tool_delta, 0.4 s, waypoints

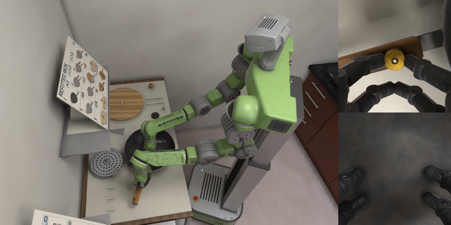R -82 1297 731, -1 100 -1, -1 -1 -100, 70, tips 18 -43 146, 18 43 146, -18 43 147, -18 -43 146. L -106 1227 512, 0 100 0, 49 0 87, 18, tips 18 16 146, 18 -17 146, -18 -6 143, -18 6 143. Base. Camera 1327, 2 78 63, 100 -2 0

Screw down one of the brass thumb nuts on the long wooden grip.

R504498514501502501496t500499500i500497502m500499500r500505502 L501498501500500514485t500487495i500520492m500509495r500491495 B500499500
